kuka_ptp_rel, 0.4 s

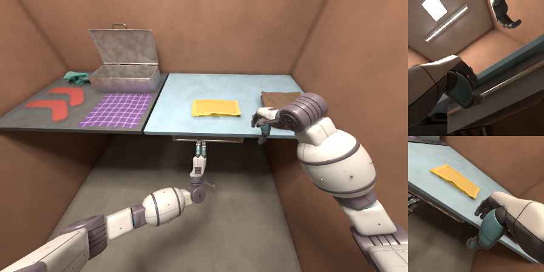R joints 49 39 -19 130 30 -96 35, 640 -220 952, 6 0 -100, 100 6 6, 75, tips 21 10 153, 30 106 155, 6 106 154. L joints 46 27 -71 86 -104 -79 125, 681 38 772, 100 0 -3, -3 0 -100, 31, tips 21 -33 153, 30 -84 154, 6 -84 155. Torso joints 452. Base. Head 3 49. Camera 208 4 1406, 66 3 -75, 5 -100 0

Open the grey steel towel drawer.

L: PTP_REL {A1 0.58, A2 -0.58, A3 0.15, A4 -1.54, A5 0.07, A6 0.21, A7 0.92}
L: GRIP(30.4)
